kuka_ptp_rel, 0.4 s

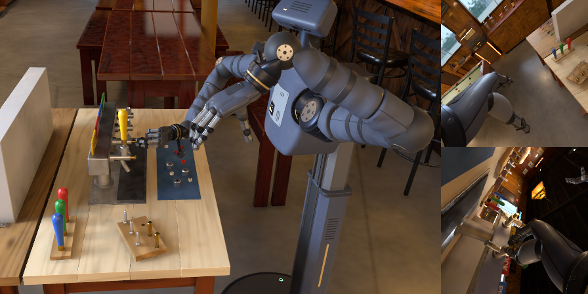R joints 45 68 -96 96 -109 -50 91, 545 -301 148, 100 -5 0, 5 98 17, 6, tips 16 35 124, 24 55 126, 6 57 124, -10 43 56, -22 42 51. L joints 27 111 6 107 109 -80 18, 400 440 529, 0 0 -100, -100 0 0, 96, tips 15 12 123, 21 -106 124, 4 -106 125, -13 -107 122, -28 -104 102. Torso joints 769. Base. Camera 608 1285 969, -21 -86 -47, -98 20 6

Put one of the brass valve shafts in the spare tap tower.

R: PTP_REL {A1 0.21, A2 -0.37, A3 0.17, A4 -0.51, A5 -0.11, A6 0.19, A7 0.30}
R: GRIP(0.0)
R: SET_thumb({thumb_x -2.3, thumb_y -0.9, thumb_z -0.4})
R: SET_middle({middle_x 0.2, middle_y 1.1, middle_z 0.4})
L: PTP_REL {A1 1.06, A2 -0.25, A3 -0.47, A4 0.28, A5 -0.10, A6 -0.45, A7 0.07}
